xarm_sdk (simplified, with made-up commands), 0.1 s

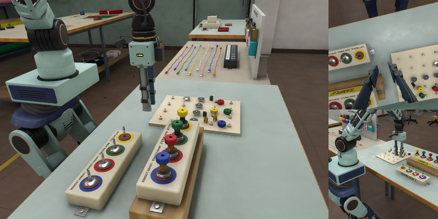R 431 -109 975, 0 0 -100, -6 100 0, 36. Base. Camera 661 -720 1277, -26 85 -46, 96 27 -3
arm.set_servo_cartesian([430.9, -109.5, 974.5, -179.8, 0.2, -176.7])
arm.set_gripper_position(222)
base.move(0.0, 0.0, 0.0)

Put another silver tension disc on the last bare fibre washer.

arm.set_servo_cartesian([445.7, -56.7, 971.5, -180.3, 0.2, -175.7])
